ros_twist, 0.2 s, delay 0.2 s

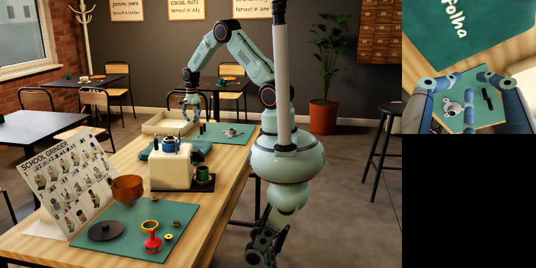R 465 -237 145, -1 1 -100, 57 -82 -1, 32, tips 0 -24 146, 21 12 146, -21 12 146. Base. Camera -187 1616 738, 29 -90 -33, -95 -30 -3

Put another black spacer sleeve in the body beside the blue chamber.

twist: {linear: {x: 0.002, y: -0.219, z: -0.073}, angular: {x: -0.01, y: 0.00, z: -0.03}}
gripper: {position: 0.032}
thumb: {thumb_x: 0.000, thumb_y: 0.000, thumb_z: 0.000}
index: {index_x: 0.000, index_y: 0.000, index_z: 0.000}
middle: {middle_x: 0.000, middle_y: 0.000, middle_z: 0.000}
cmd_vel: {linear: {x: 0.000, y: 0.000}, angular: {z: 0.00}}
